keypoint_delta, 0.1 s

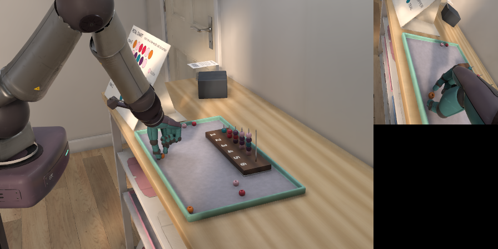R -101 573 1173, 0 100 0, 43 0 90, 12, tips 15 28 124, 15 66 126, 6 43 74, -10 40 66, -22 39 59. Camera 598, -2 39 92, 100 5 0

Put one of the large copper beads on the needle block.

R500504500498501497502500506t500500500i500500500m500500501r500500500l501500500
